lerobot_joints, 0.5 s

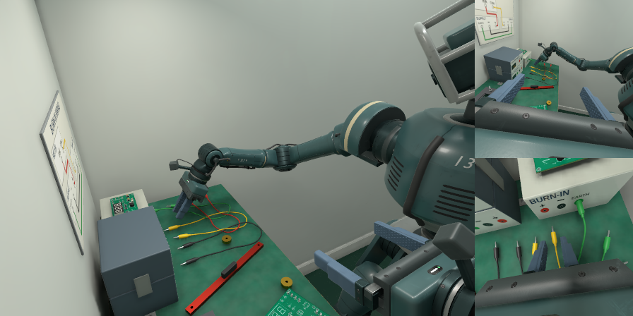R joints 30 51 -14 90 -129 74 6, 571 -433 59, 57 3 -82, 5 -100 0, 27. L joints 40 37 -13 117 -70 72 -29, 408 87 299, 6 -98 -21, -100 -7 3, 110. Torso joints 382. Base. Camera 681 299 586, -36 -83 -43, -91 40 -2
{"right_j1.pos": 29.9, "right_j2.pos": 51.2, "right_j3.pos": -14.0, "right_j4.pos": 89.8, "right_j5.pos": -128.6, "right_j6.pos": 74.0, "right_j7.pos": 6.0, "right_grip.pos": 25, "left_j1.pos": 39.5, "left_j2.pos": 36.9, "left_j3.pos": -13.1, "left_j4.pos": 117.2, "left_j5.pos": -70.2, "left_j6.pos": 72.3, "left_j7.pos": -28.8, "left_grip.pos": 100, "t1.pos": 382.3, "forward.pos": 0.0, "left.pos": 0.0, "turn_left.pos": 0.0}

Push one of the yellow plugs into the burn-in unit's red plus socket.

{"right_j1.pos": 30.8, "right_j2.pos": 47.4, "right_j3.pos": -17.0, "right_j4.pos": 83.4, "right_j5.pos": -131.9, "right_j6.pos": 69.0, "right_j7.pos": 4.6, "right_grip.pos": 25, "left_j1.pos": 39.5, "left_j2.pos": 36.9, "left_j3.pos": -13.1, "left_j4.pos": 117.2, "left_j5.pos": -70.1, "left_j6.pos": 72.3, "left_j7.pos": -28.8, "left_grip.pos": 100, "t1.pos": 382.3, "forward.pos": 0.2, "left.pos": 0.0, "turn_left.pos": 0.0}
